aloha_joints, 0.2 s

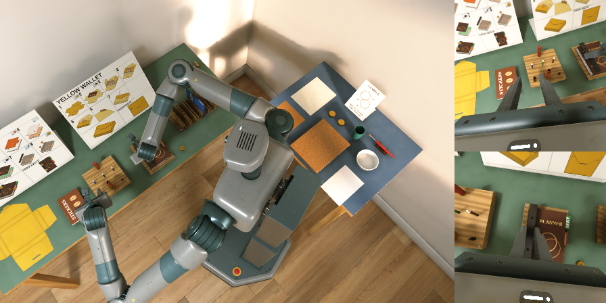R joints 94 2 -114 104 -115 79 125, 577 51 61, 40 -13 -91, -29 -96 0, 19. L joints 24 54 -9 130 -119 86 17, 579 337 186, 58 -27 -77, -42 -91 0, 44. Torso joints 689. Base. Camera -71 398 1628, 19 -34 -92, -84 -54 3
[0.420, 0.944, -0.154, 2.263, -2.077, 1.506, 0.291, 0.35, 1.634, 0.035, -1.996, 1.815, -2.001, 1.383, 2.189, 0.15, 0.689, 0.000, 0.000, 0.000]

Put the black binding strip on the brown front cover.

[0.420, 0.944, -0.154, 2.263, -2.077, 1.506, 0.291, 0.35, 1.632, 0.036, -1.997, 1.815, -2.003, 1.382, 2.190, 0.00, 0.689, 0.000, 0.000, 0.000]
